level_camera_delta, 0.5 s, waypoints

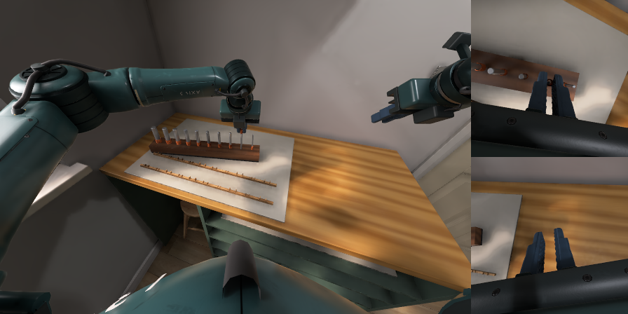R 361 185 351, 2 76 64, 100 0 -2, 15. L 21 289 466, 7 88 46, 99 -1 -12, 9. Base. Head 1 42. Camera 418, 0 67 74, 100 0 0

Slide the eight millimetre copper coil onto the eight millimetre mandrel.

R500500500 L499513500500500500491 B500500500
